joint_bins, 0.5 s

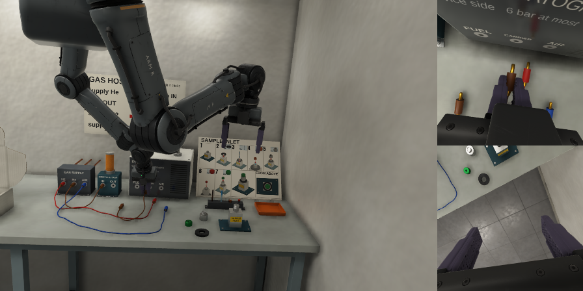R joints 16 -5 -30 98 19 -113 139, 461 -26 1170, 2 9 -100, 81 -59 -4, 94. L joints -13 41 -31 81 -4 -53 111, 288 453 863, 17 37 -91, 91 -43 0, 13. Torso joints 727. Base. Camera -17 -841 1373, 43 88 -21, 90 -43 8

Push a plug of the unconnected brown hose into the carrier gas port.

128 128 128 128 128 128 128 255 133 128 136 117 118 135 129 0 128 128 128 128
